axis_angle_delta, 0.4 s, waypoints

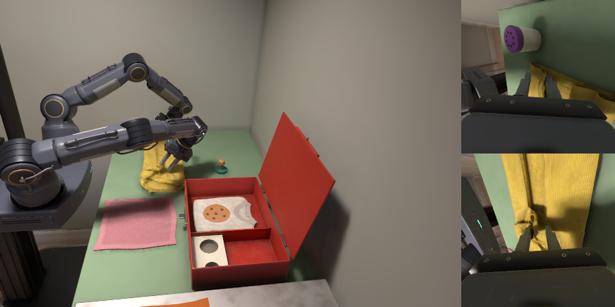R 470 87 42, -57 0 -82, 82 0 -57, 30. L 416 368 30, -64 -1 -77, 77 0 -64, 30. Base. Camera 493 -1103 815, 18 84 -51, 98 -16 7

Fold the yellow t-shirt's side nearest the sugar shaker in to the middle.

right position: 1.3 -0.1 1.0; rotation: -0.37 -0.93 -0.07 0.5; gripper: 4.3
left position: 1.7 0.0 1.1; rotation: -0.02 -1.00 -0.01 1.0; gripper: 4.0
base: 0.0 0.0 0.0
